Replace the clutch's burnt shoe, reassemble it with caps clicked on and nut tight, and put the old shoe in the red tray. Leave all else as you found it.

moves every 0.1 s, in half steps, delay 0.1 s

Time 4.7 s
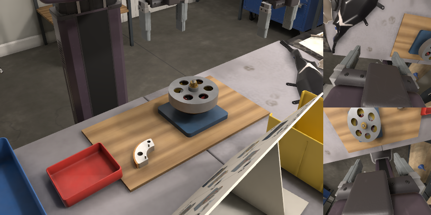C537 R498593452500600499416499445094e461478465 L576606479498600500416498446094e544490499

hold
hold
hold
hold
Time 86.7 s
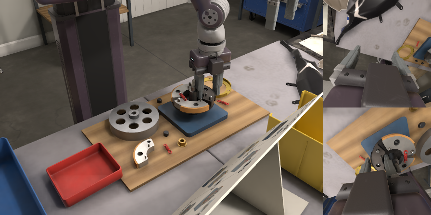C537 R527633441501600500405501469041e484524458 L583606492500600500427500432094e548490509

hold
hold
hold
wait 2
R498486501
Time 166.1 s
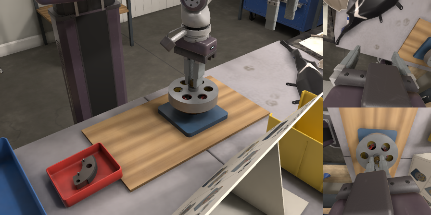C537 R517622438501600499569499428016e478509455 L583606492500600500427500432094e548490509

R498498501501610498500
R498498501501610498500
R498498499501610498500
R498498499501610498500
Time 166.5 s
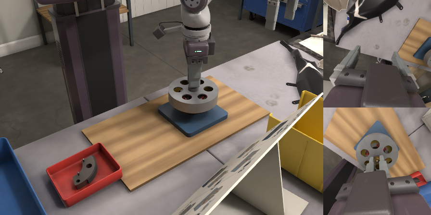C537 R517622438501600499496499400016e478509455 L583606492500600500427500432094e548490509

R498498499501610498500
R498498499501608498500
R498498499501608498500
R498498499501610498500
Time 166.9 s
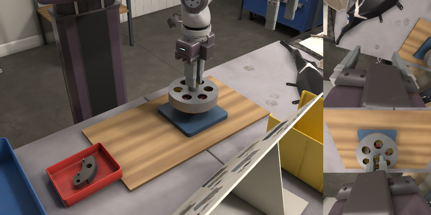C537 R517622438501600499425500434016e478510455 L583606493500600500427500432094e548490509

R498498499501610498500
R498498499501610498500
R498498499501608498500
R498498499501608498500
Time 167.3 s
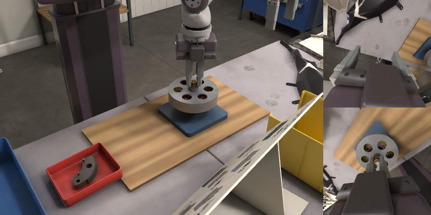C537 R517622438500600499400500508016e478510455 L583606493500600500427500432094e548490509

R498498501501610498500
R498498501501610498500
R498498499499610498500
R496498499499610498500
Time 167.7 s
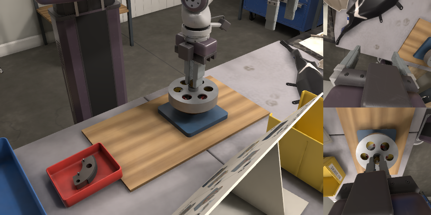C537 R517622438500600500437500577016e478510455 L583606492500600500427500432094e548490509

R496498499501606498500
R496498501501586498500
R498498501501562498500
R498498501500534500500
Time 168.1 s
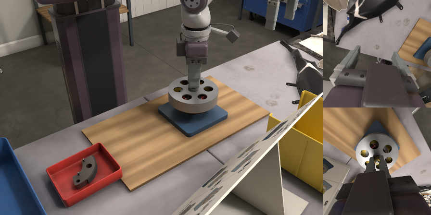C537 R517622438501600500506500600016e478510455 L583606493500600500427500432094e548490509

hold
R496498501500502500500
hold
R496498501500500500510
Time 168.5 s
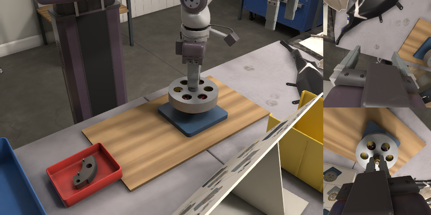C537 R517622438501600500521500598016e478510455 L583606492500600500427500432094e548490509

R496498501500500500509
hold
R498498499
R500498500500496500500
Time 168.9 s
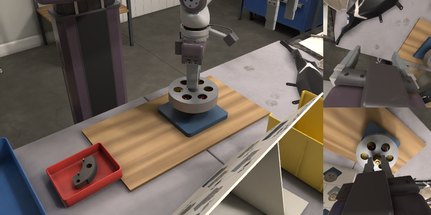C537 R517622438501600500521500598025e478510455 L583606493500600500427500432094e548490509

R500498500500478500500
R498498501498454499500
R496498501498424499500
R498498501500402500500
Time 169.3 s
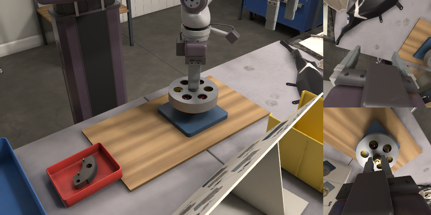C537 R517622438501600499498501600025e478510455 L583606492500600500427500432094e548490509

R498498499500394500500
R498500499500392500500
R498500501500390500500
R498498501500390500500
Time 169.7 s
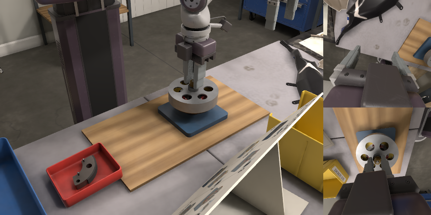C537 R517622438501600500428501569025e478510455 L583606493500600500427500432094e548490509

R498496501498390499500
R496498499498390499500
R496498501499392502500
R498498501499392502500
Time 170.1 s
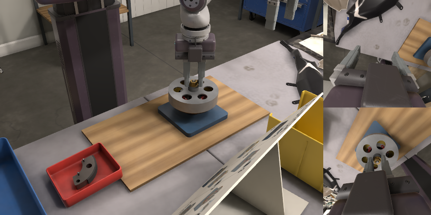C537 R517622438502600499400502495025e478509455 L583606493500600500427500432094e548490509

R500498500500390500500
R498500499500390500500
R496498501498390499500
R498498501498390499500
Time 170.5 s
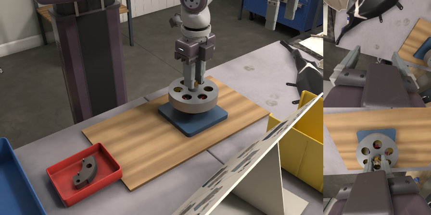C537 R517622438501600500434501425025e478510455 L583606493500600500427500432094e548490509

R498498501500390500500
R498498499499392502500
R498498499498392501500
R498498501498390499500
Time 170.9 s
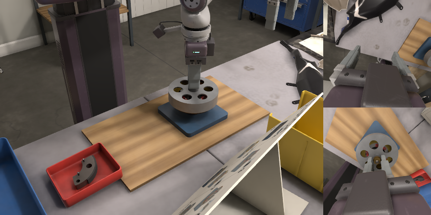C537 R517622438501600500508500400025e478510455 L583606493500600500427500432094e548490509

R498498501500390500500
R496498501500392500500
R496498499498390499500
R498498499498390499500
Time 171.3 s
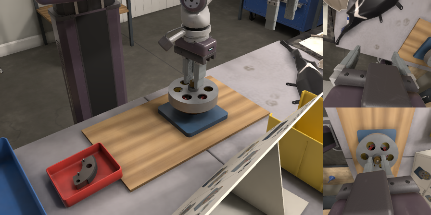C537 R517622438501600500578499437025e478510455 L583606493500600500427500432094e548490509

R498498501498390499500
R498498501500394500500
R498498501500414500500
R498500499498438499500
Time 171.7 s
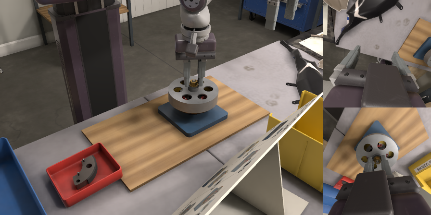C537 R517622438501600500600499510025e478510455 L583606493500600500427500432094e548490509

R498500499498466499500
R498498501500488500500
hold
R498498501500502500475
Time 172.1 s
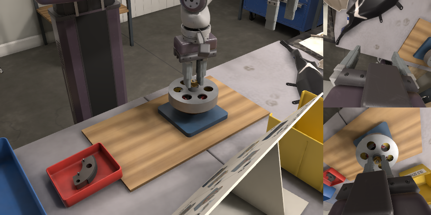C537 R517622438501600500595499531025e478510455 L583606493500600500427500432094e548490509

hold
hold
hold
R498498499500504500500
R498498499500522500500
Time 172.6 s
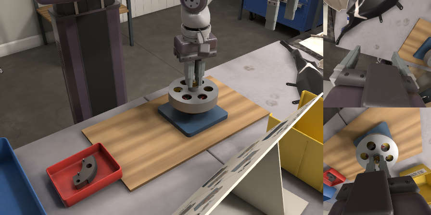C537 R517622438501600500595499531016e478510455 L583606493500600500427500432094e548490509

R498498499500546500500
R498498499501574498500
R498498499501596498500
R498498499500608500500
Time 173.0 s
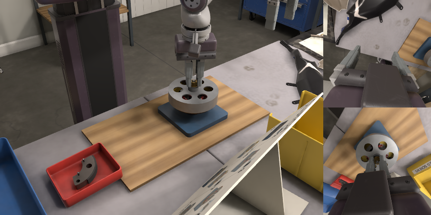C537 R517622438501600499600499499016e478510455 L583606493500600500427500432094e548490509

R498498499501610498500
R496498499501610498500
R496498499501610498500
R496498501501608498500
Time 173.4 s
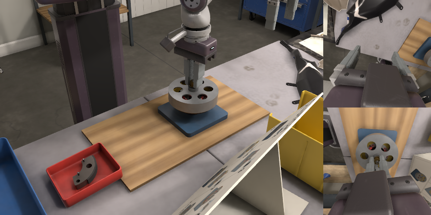C537 R517622438501600499569499428016e478510455 L583606493500600500427500432094e548490509

R496498501502608499500
R496498501502610499500
R496498501500610500500
R496498501500610500500
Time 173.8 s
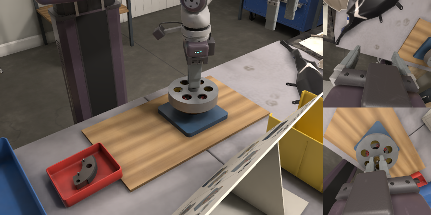C537 R517622438501600499496499400016e478510455 L583606492500600500427500432094e548490509

R496498501502610499500
R496498501502608499500
R496498501501608498500
R498498501501610498500
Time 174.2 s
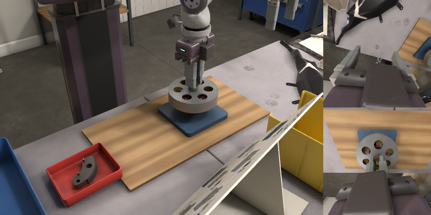C537 R517622438501600499425500434016e478510455 L583606493500600500427500432094e548490509

R498498501502610499500
R498498501502610499500
R498498501501608498500
R498498501501608498500
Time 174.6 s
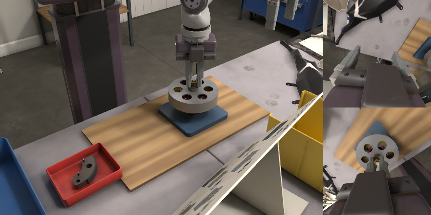C537 R517622438501600499400501508016e478510455 L583606492500600500427500432094e548490509

R498498501501610498500
R498498501501610498500
R498498501501610498500
R498498501501610498500
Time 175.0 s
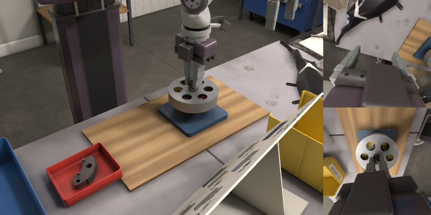C537 R517622438501600499437501577016e478510455 L583606492500600500427500432094e548490509

R498498501501606498500
R498498501501586498500
R498498499501562498500
R498498499501534498500
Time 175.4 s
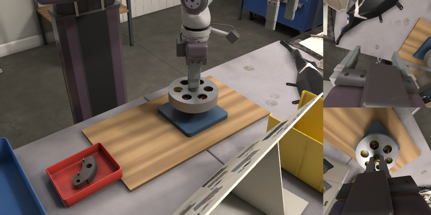C537 R517622438501600499506501600016e478510455 L583606493500600500427500432094e548490509

hold
hold
R498498499501500498510
R498498499501500498509
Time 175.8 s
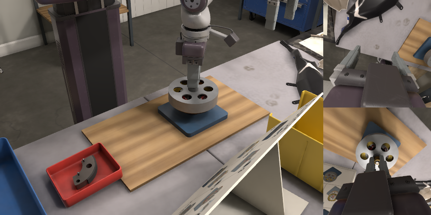C537 R517622438501600500521500598016e478510455 L583606493500600500427500432094e548490509

hold
hold
R498498501500496500500
R498498501498478499500
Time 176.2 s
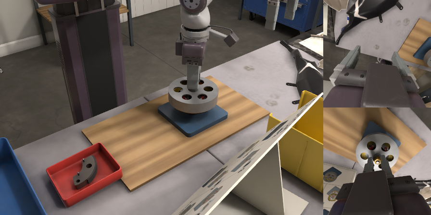C537 R517622438501600500521500598025e478510455 L583606492500600500427500432094e548490509

R498498501498454499500
R498498501500426500500
R498498501499404502500
R498498501500392500500
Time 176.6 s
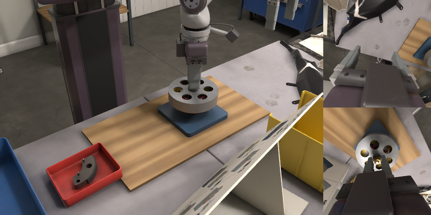C537 R517622438502600499489501599025e478510455 L583606493500600500427500432094e548490509

R498498501500390500500
R496498499498390499500
R498500499498392499500
R498500501500392500500
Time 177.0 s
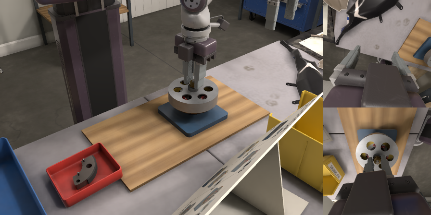C537 R517622438501600499421502561025e478510455 L583606493500600500427500432094e548490509

R498498501499390502500
R496498499499390502500
R498498501500392500500
R498498501500390500500
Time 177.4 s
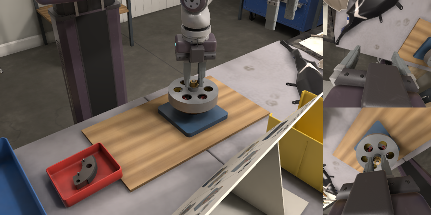C537 R517622438501600499401501485025e478510455 L583606493500600500427500432094e548490509

R498498501498390499500
R498498499498390499500
R498498499500392500500
R498498499499392502500
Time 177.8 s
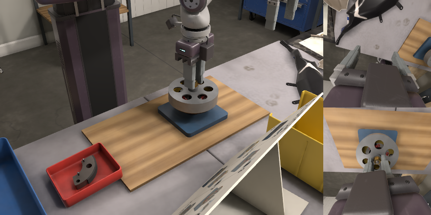C537 R517622438502600499442500418025e478510455 L583606493500600500427500432094e548490509

R496498501498390501500
R498498501498390499500
R498498501500390500500
R498498501500390500500
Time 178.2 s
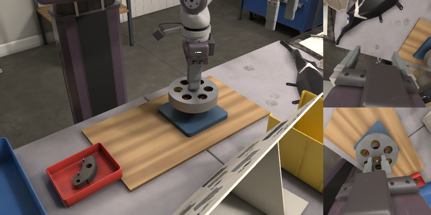C537 R517622438501600499518499402025e478510455 L583606493500600500427500432094e548490509

R498498499498390499500
R498498499498392499500
R496498501498392501500
R496498501499390502500
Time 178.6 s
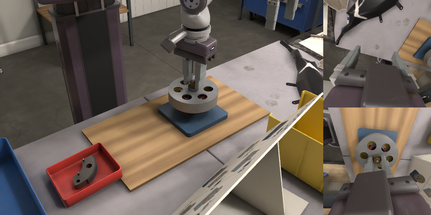C537 R517622438502600500584498445025e478510455 L583606492500600500427500432094e548490509

R498498501500394500500
R498498499500414500500
R498498499498438499500
R498498501500466500500
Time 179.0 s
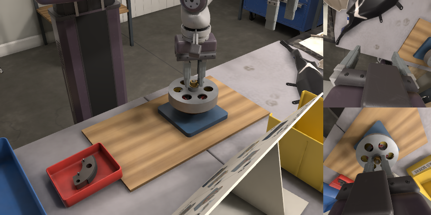C537 R517622438501600500599499516025e478510455 L583606493500600500427500432094e548490509

R498498501501488498500
hold
R498498499500500500475
hold
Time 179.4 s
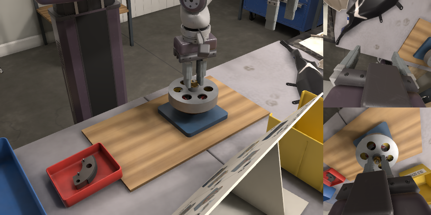C537 R517622438502600500595499531025e478510455 L583606493500600500427500432094e548490509

hold
hold
R498500501500504500500
R498500501500524500500
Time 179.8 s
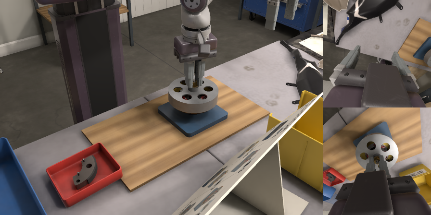C537 R517622438501600500595499531016e478510455 L583606493500600500427500432094e548490509

R498500501500546500500
R498500501500574500500
R498500501501598498500
R498500501501608498500
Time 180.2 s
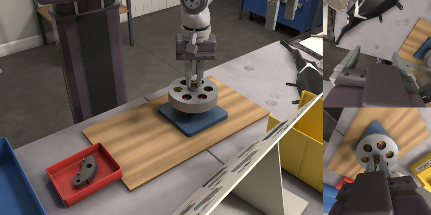C537 R517622438501600499599499490016e478510455 L583606492500600500427500432094e548490509

R498500501501608498500
R498500501501608498500
R498500501502610499500
R498500501502610499500
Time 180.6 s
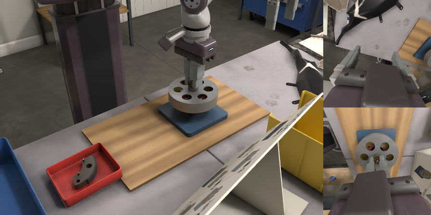C537 R517622438501600499562499422016e478510455 L583606493500600500427500432094e548490509

R498500501501610498500
R498500501501610498500
R498500501501610498500
R498500499501610498500
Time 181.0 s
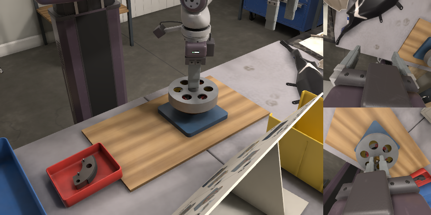C537 R517622438501600499486499401016e478510455 L583606493500600500427500432094e548490509

R498500499501608498500
R498500499501608498500
R498500499501610498500
R498500499501610498500
